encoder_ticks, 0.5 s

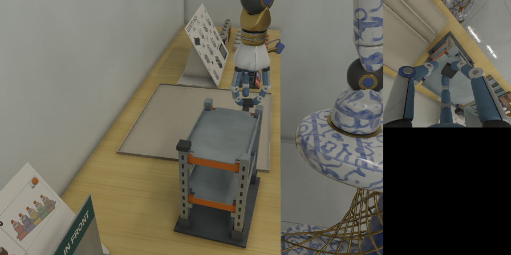R joints 9 10 47 103 -8 71 -64, 391 212 303, 0 -1 -100, -24 97 -1, 30, tips 0 -28 147, 18 7 150, -20 7 150. Torso joints 588. Base. Camera 366 1041 749, 17 -82 -55, -98 -20 0
2151,2156,2581,3218,1961,2855,1318,30,0,-28,147,18,7,150,-20,7,150,588,0,0,2048

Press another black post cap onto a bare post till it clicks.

1893,2327,2568,3017,1850,2929,1684,15,0,-28,147,3,5,145,-5,5,145,588,0,0,2048
